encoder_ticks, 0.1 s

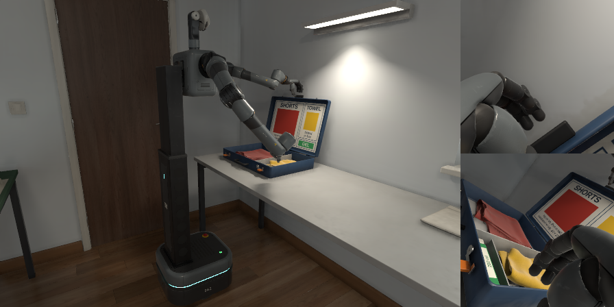R joints -19 61 -23 71 -25 57 50, 361 -405 159, 25 36 -90, 53 73 43, 39, tips 17 19 123, 26 75 125, 6 75 124, -15 75 121. L joints 88 17 -94 49 30 -43 91, 834 -47 489, 48 -2 -88, -88 1 -48, 44, tips 17 -16 123, 26 -77 125, 6 -77 125, -15 -77 121. Torso joints 909. Base. Camera -612 -1503 561, 50 83 -26, 86 -51 0
1828,2737,1783,2855,1763,2695,2617,39,17,19,123,26,75,125,6,75,124,-15,75,121,3046,2246,973,2608,2385,1563,3082,44,17,-16,123,26,-77,125,6,-77,125,-15,-77,121,909,0,0,2048

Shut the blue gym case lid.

1829,2737,1783,2854,1763,2695,2617,40,17,19,123,26,75,125,6,74,125,-16,76,121,3040,2240,972,2598,2378,1568,3087,44,17,-16,123,26,-77,125,6,-77,125,-15,-77,121,909,0,0,2048
